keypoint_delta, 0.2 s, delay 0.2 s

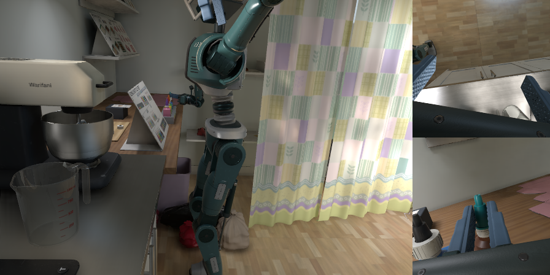R -229 344 2079, -95 -13 30, 30 1 95, 16. L 17 -63 735, 30 95 -9, -29 0 -96, 110. Base. Camera 1321, 1 30 96, 100 -5 0

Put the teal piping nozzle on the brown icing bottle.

R500500500492501475508502525 L500500500 B500500500
